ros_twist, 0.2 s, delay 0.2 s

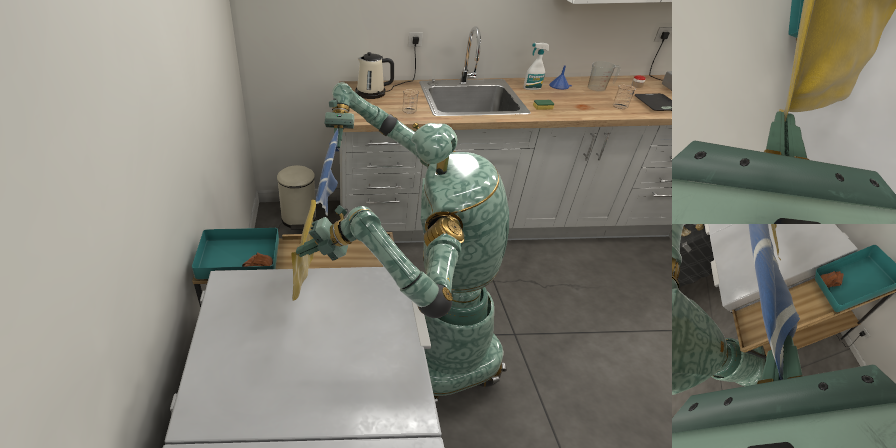R 540 -164 348, -1 71 -71, 100 1 -1, 2. L 528 494 364, 82 -1 -57, -57 1 -82, 2. Base. Camera 251 1462 1238, 14 -78 -61, -99 -17 -1

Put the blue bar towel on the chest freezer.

right_twist: {linear: {x: -0.001, y: 0.002, z: 0.001}, angular: {x: 0.00, y: 0.00, z: 0.00}}
right_gripper: {position: 0.000}
left_twist: {linear: {x: -0.001, y: 0.002, z: 0.000}, angular: {x: 0.00, y: 0.00, z: 0.00}}
left_gripper: {position: 0.001}
cmd_vel: {linear: {x: -0.123, y: 0.150}, angular: {z: 0.17}}
